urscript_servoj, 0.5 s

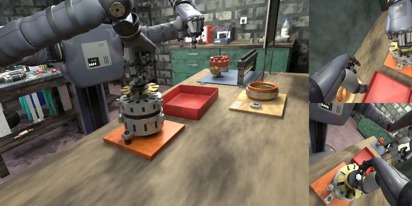R joints 97 23 -80 74 127 -91 -68, 513 -37 206, 0 0 -100, -56 83 0, 28, tips 15 25 124, 24 68 125, 7 68 125, -10 40 63, -22 40 57. L joints 97 50 -64 113 79 -92 46, 512 181 273, 0 0 -100, -97 25 0, 45, tips 15 -6 125, 15 -87 125, 6 -44 74, -10 -40 66, -21 -39 60. Torso joints 610. Camera 1002 -344 345, -75 55 -37, 62 78 -9
servoj([1.6843, 0.4095, -1.4011, 1.2897, 2.2220, -1.5827, -1.1873]) # right
rq_move(182) # right
set_thumb([0.015, 0.025, 0.124]) # right
set_index([0.024, 0.068, 0.125]) # right
set_middle([0.007, 0.068, 0.125]) # right
set_ring([-0.010, 0.040, 0.063]) # right
set_little([-0.022, 0.040, 0.057]) # right
servoj([1.6849, 0.8746, -1.1123, 1.9663, 1.3754, -1.6086, 0.7985]) # left
rq_move(137) # left
set_thumb([0.015, -0.006, 0.125]) # left
set_index([0.015, -0.087, 0.125]) # left
set_middle([0.006, -0.044, 0.074]) # left
set_ring([-0.010, -0.040, 0.066]) # left
set_little([-0.021, -0.039, 0.060]) # left
set_torso([0.610])

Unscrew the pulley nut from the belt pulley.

servoj([1.8836, 0.6529, -1.6319, 1.7691, 1.8662, -1.0022, -0.0424]) # right
set_index([0.024, 0.067, 0.125]) # right
set_middle([0.007, 0.067, 0.125]) # right
set_ring([-0.010, 0.040, 0.066]) # right
set_little([-0.021, 0.040, 0.059]) # right
servoj([1.6860, 0.8743, -1.1117, 1.9660, 1.3759, -1.6094, 0.7983]) # left
set_index([0.015, -0.088, 0.125]) # left
set_ring([-0.010, -0.041, 0.066]) # left
